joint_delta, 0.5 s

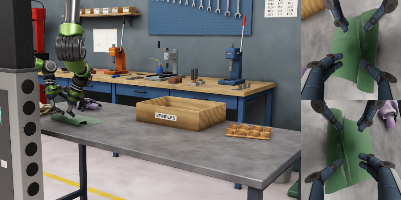R joints -38 -35 110 25 -76 20, 220 -45 63, 42 39 -82, 89 -4 45, 38, tips 0 -28 145, 12 27 147, -12 27 147. L joints -30 -33 109 25 -82 8, 230 51 64, 39 -45 -81, -89 4 -45, 39, tips 0 28 145, 12 -27 147, -12 -27 147. Torso joints 839. Base. Camera -1076 -1496 458, 79 59 -17, 60 -80 0

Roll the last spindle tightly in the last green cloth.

R617565465562283434499t500500500i500501500m500500500 L575559469553318526499t500500500i500500500m500500500 B500500500
